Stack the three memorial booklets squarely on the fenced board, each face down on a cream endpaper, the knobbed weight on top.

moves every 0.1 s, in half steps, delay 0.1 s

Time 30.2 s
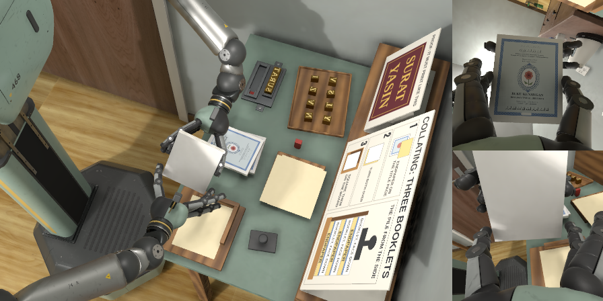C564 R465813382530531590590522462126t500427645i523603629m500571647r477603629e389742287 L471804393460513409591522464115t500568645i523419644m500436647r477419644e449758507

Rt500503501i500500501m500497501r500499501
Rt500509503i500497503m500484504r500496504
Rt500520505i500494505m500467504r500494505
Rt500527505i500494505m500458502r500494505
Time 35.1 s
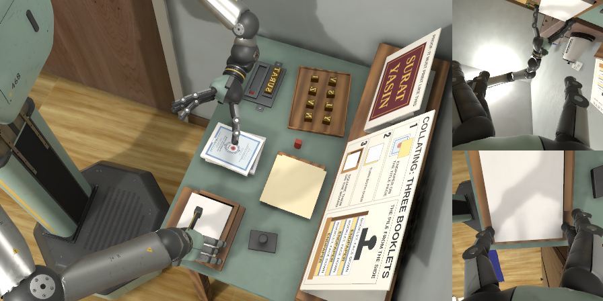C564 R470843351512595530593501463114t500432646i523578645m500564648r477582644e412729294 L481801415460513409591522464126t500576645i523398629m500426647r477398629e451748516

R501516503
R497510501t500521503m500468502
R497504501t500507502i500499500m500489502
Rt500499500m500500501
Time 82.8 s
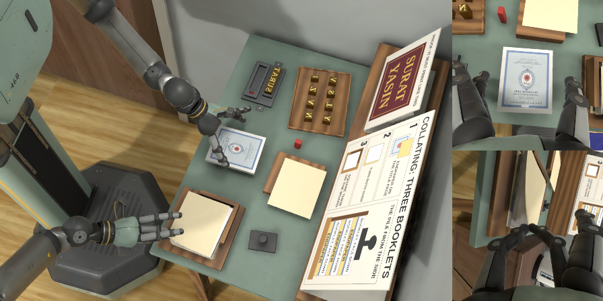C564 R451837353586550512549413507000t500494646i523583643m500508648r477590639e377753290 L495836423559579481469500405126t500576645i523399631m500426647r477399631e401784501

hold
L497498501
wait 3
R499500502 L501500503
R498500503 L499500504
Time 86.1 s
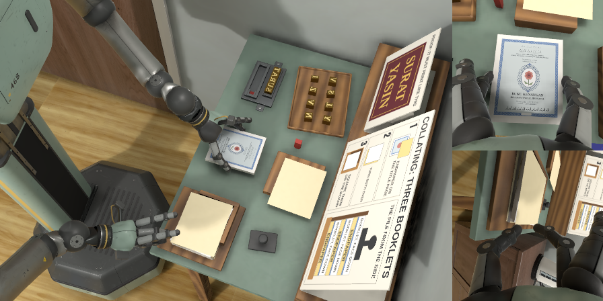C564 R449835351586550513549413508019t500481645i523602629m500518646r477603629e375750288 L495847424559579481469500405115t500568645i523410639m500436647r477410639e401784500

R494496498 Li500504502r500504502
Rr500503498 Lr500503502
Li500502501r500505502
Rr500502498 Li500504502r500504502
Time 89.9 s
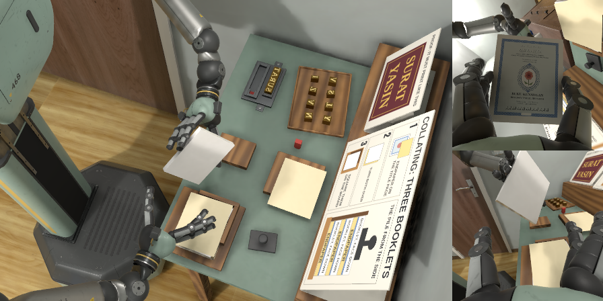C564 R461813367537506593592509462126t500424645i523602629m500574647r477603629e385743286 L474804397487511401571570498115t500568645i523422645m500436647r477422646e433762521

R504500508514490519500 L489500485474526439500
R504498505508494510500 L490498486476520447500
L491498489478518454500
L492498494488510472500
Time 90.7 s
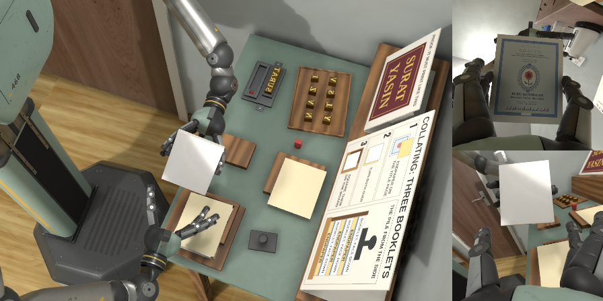C564 R461813368531502595593522470126t500424645i523602629m500574647r477603629e388746289 L471804393469501405593522470115t500568645i523422645m500436647r477422646e445759511

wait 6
R497498501 L497498501
hold
hold
R506496523
R513492545
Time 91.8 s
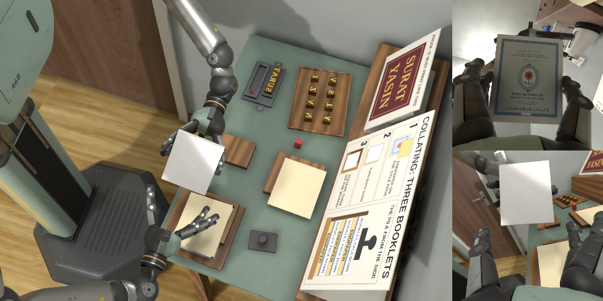C564 R461813368531502595593522470126t500424645i523602629m500574647r477603629e388746289 L471804393469501405593523470115t500568645i523422645m500436647r477422646e445759511

R514494546
R511498534
R509498530
R505498525
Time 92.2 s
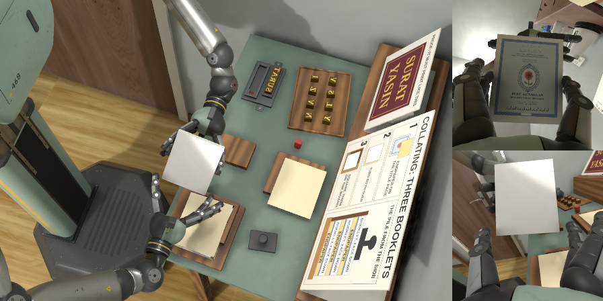C564 R464812377531502595593522470126t500424645i523602629m500574647r477603629e391748291 L471804393469501405593523470115t500568645i523422645m500436647r477422646e445759511

R503498514
hold
hold
R497498501t500502500m500498500
Rt500505500m500495500
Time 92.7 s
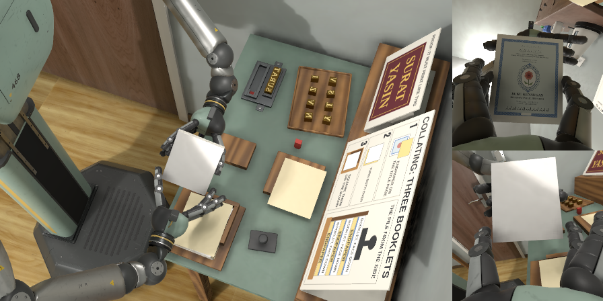C564 R465812380531502595593522470126t500424645i523602629m500574647r477603629e392749293 L471804393469501405593523470115t500568645i523422645m500436647r477422646e445759511

Rt500508500m500492500
Rt500510499m500490499
Rt500503500i500500501m500497501r500499501
Rt500509504i500496503m500482505r500495504
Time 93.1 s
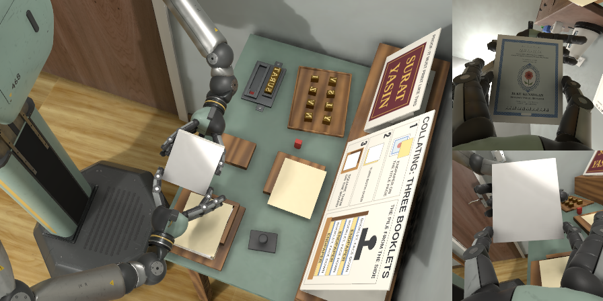C564 R465812380531502595593522470117t500432645i523603629m500567646r477603629e392749293 L471804393469501405593523470115t500568645i523422645m500436647r477422646e445759511

Rt500520506i500494505m500465505r500494505
Rt500526505i500492507m500458502r500494505
Ri500495504r500494505
Rt500528503i500496503m500459500r500494505
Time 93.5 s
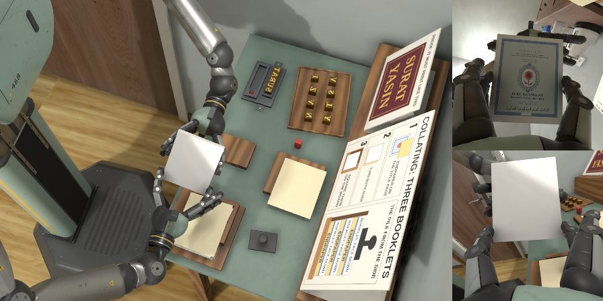C564 R465812380531502595593522470115t500432647i523594637m500564648r477597634e392749293 L471804393469501405593523470115t500568645i523422645m500436647r477422646e445759511

Rr500493505 Lt500478504m500533502
Ri500497502m500458500r500493504
hold
Rr500494503 Lt500483503m500525502
Ri500498501r500493504 Lt500494502m500508502
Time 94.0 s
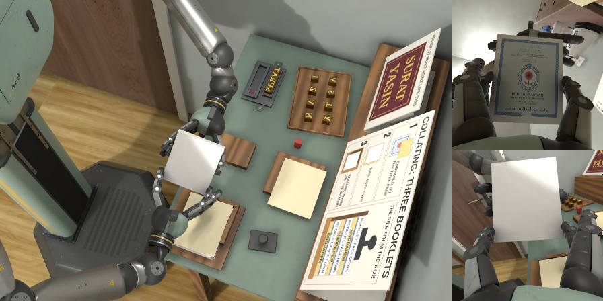C564 R465812380531502595593522470114t500432646i523589640m500565648r477587640e392749293 L471804393469501405593523470115t500568645i523422645m500436647r477422646e445759511

Lt500501500m500499500
Ri500497501r500494503
Ri500497502
Ri500496502 Lt500500501m500500501
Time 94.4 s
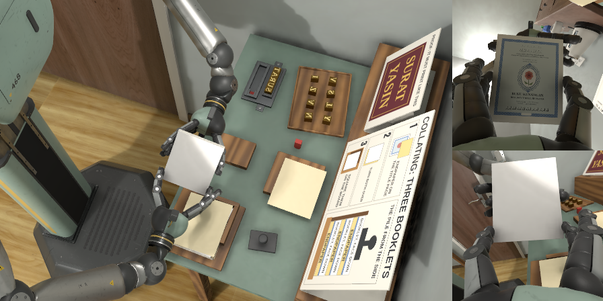C564 R465812380531502595593522470114t500433646i523587641m500565648r477581644e392749293 L471804393469501405593523470119t500570645i523422645m500434647r477422646e445759511

Ri500496502 Lt500502501m500497501
Lt500505500i500492496m500494500r500492496
Ri500497501r500499500 Lt500505499i500486492m500494499r500486492
Lt500502500i500486492r500483489
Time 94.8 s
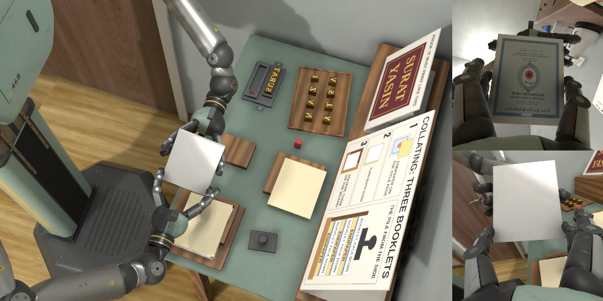C564 R465812380531502595593522470114t500433646i523582643m500565648r477578645e392749293 L471804393469501405593523470126t500574645i523421645m500430648r477421645e445759511

Ri500497501 L500498507i500487491r500484489
L513498545i500489492r500489492
R498500499499500502500 L527498584i500491493r500493495
R501506491489500502500 L534498603i500494495r500497497
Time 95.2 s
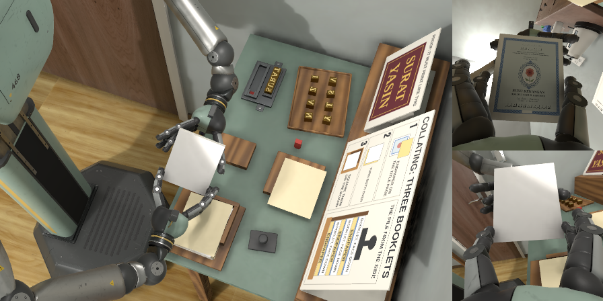C564 R465812380531502595593522470114t500433646i523579645m500565648r477577645e392749293 L472804397469501405593523470126t500576645i523404634m500427647r477401632e445757513

R504514481477500501500 L533498597501500503500
R506520470470498501500 L520498555511498520500r500498498
R506524463466498504500 L510500514523494537500i500499499
R507528458461498505500 L505502496531488550500
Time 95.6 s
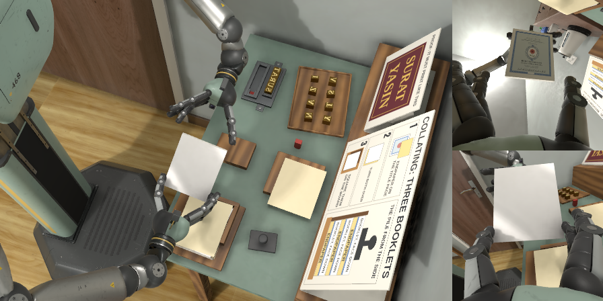C564 R466816376530517594592519467114t500433646i523578645m500565648r477577645e394743290 L479804416470503405591530472126t500576645i523398629m500427647r477401632e445751521

R508530457456498504500e528446488 L507504497534484557500r500496496
R508530460456496504500e533446494 L508504498534482560500
R507530461458496505500 L511504498535478565500
R509528462459498503500e520472499 L511504498538474569500r500497498
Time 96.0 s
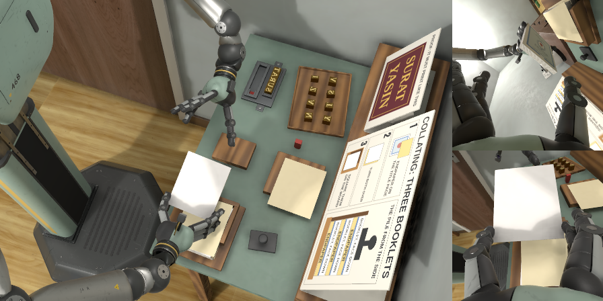C564 R469824367528546584592510463114t500433646i523578645m500565648r477577645e399731287 L481805415477514404571570494126t500575645i523398629m500427647r477400631e441753523

R508526464462498503500e516480501 L512504496538470572500e486504510
R505522467468498505500 L511504495535464573500e485504507
R505516475473498504500 L511506495533458576500
R502508487484498501500 L513506495530454574500
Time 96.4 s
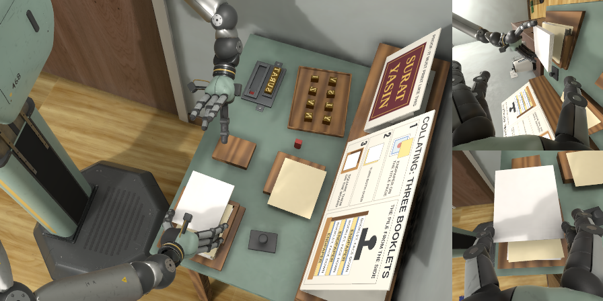C564 R471830358526568568593502463114t500433646i523578645m500565648r477577645e403725287 L485807414487531406521594527126t500575645i523398629m500427647r477398630e436754526

L513506495529452571500
L512506496526450569500
L513504495523446566500
L513504495520442562500
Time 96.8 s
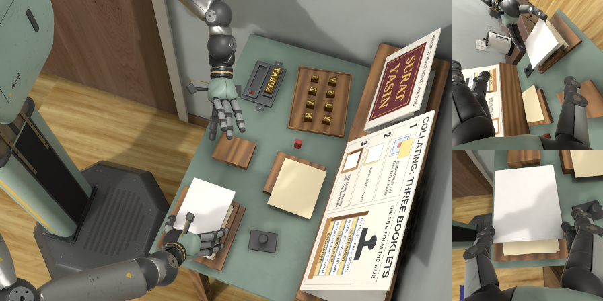C564 R471832357525573563593500463114t500433646i523578645m500565648r477577645e404724287 L488809413500546411458580542126t500575645i523398629m500427647r477397629e433757526

L513506495518442558500
L513506495516444552500
L512506493514446546500
L511506495510450538500
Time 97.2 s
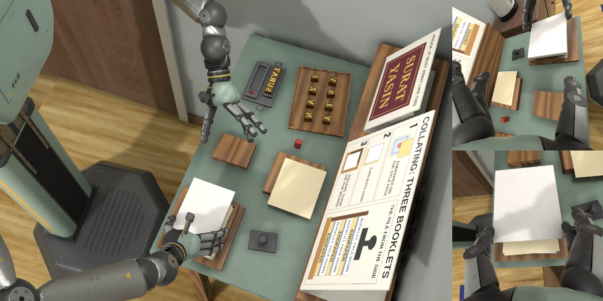C564 R471832357525573563593500463114t500433646i523578645m500565648r477577645e404724287 L492811412513560421414546521126t500575645i523398629m500427647r477397629e431761523

L509504494509454530500
L509504497511468515500
L509502497514484500500
L507504497513490495500
